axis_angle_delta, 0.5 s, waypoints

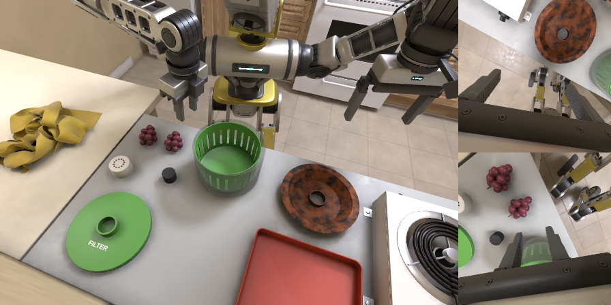R 335 -164 993, -5 -7 -100, -85 53 0, 38. L 408 257 1079, 0 0 -100, 0 -100 0, 110. Base. Camera 787 -36 1415, -61 -2 -79, -6 100 2

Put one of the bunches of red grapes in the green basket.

right position: 0.0 -1.0 -0.8; rotation: -0.03 0.01 -1.00 26.2; gripper: 4.5
left position: 0.0 0.0 0.0
